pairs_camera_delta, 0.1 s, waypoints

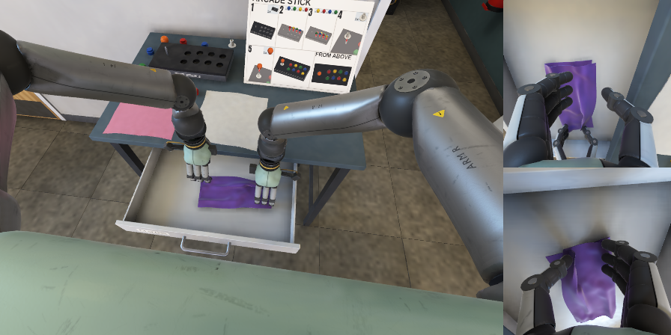R 47 85 807, -3 65 76, -14 75 -64, 45, tips 0 -32 145, 23 30 146, 0 30 146, -23 30 146. L -152 4 776, 0 51 86, 15 -85 50, 44, tips 0 32 145, 23 -30 147, 0 -30 147, -23 -31 147. Base. Head 8 60. Camera 1475, 0 -50 -87

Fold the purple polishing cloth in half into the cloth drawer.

R: position x=+0 y=+3 z=+4 rotation rx=+4.9 ry=+0.8 rz=-0.2 grip=+5 thumb thumb_x=+0 thumb_y=-5 thumb_z=+1 index index_x=+0 index_y=-1 index_z=+0 middle middle_x=+0 middle_y=+0 middle_z=+0 ring ring_x=+0 ring_y=-1 ring_z=+0 | L: position x=+0 y=+0 z=+1 rotation rx=-0.4 ry=-0.1 rz=+0.0 grip=+1 thumb thumb_x=+0 thumb_y=+1 thumb_z=+0 index index_x=+0 index_y=+0 index_z=+0 middle middle_x=+0 middle_y=-1 middle_z=-1 ring ring_x=+0 ring_y=+0 ring_z=+0 | base forward=+0 left=+0 turn_left=+0.0 | head pan=-0.1 tilt=-0.1
